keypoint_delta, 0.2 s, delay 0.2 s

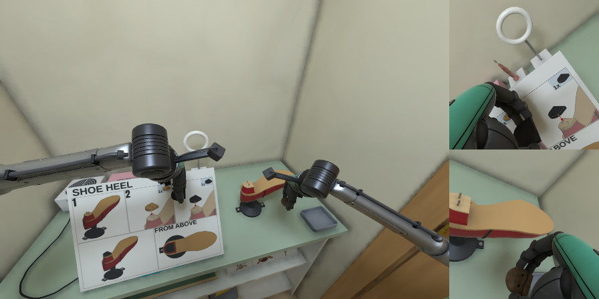R 218 407 347, 0 100 1, 28 -1 96, 31, tips 15 24 124, 23 71 125, 6 71 125, -10 41 57, -22 41 51. L -119 309 294, -1 100 0, 24 0 -97, 31, tips 16 -24 124, 23 -70 125, 5 -70 125, -10 -43 56, -22 -42 51. Base. Camera 1425, 0 51 86, 100 -1 0

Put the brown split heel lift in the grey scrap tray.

R588535518496500518506500482t501510498i499495499m500495498r500502499l500500500 L500500500496500515503500485t501488497i499507499m501506498r500500500l501500500
